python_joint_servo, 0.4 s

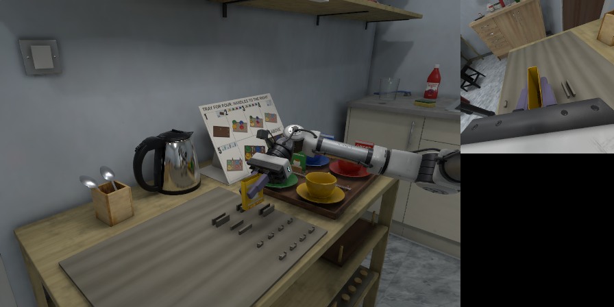R joints 54 59 -84 97 -60 75 -68, 688 163 116, -27 86 -42, 96 27 -7, 16. Torso joints 675. Base. Camera 114 521 461, 83 -45 -34, -48 -88 -1
arm.servo_j([0.945, 1.025, -1.460, 1.696, -1.042, 1.309, -1.185])
arm.gripper.move(0.016)
torso.move(0.675)
base.move(0.000, 0.000, 0.000)

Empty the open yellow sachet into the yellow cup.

arm.servo_j([1.154, 1.091, -1.459, 1.719, -0.940, 1.398, -0.960])
arm.gripper.move(0.014)
